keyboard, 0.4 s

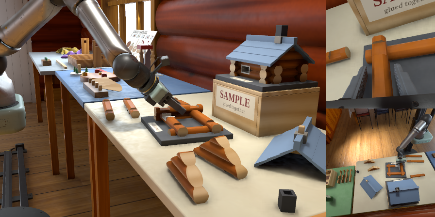R 52 264 1042, 71 62 33, 29 17 -94, 44. Base. Camera 317, 0 25 97, 100 -1 0

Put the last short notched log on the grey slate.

> a1 r27 w5 e3
